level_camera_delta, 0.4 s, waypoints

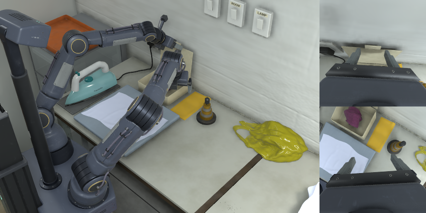R 37 1049 1384, 7 90 42, 99 0 -15, 107. L 39 1020 1691, 53 65 55, 72 0 -69, 71. Base. Camera 2008, -2 64 77, 100 3 0

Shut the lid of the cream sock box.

L509500511500498500500 B500500500
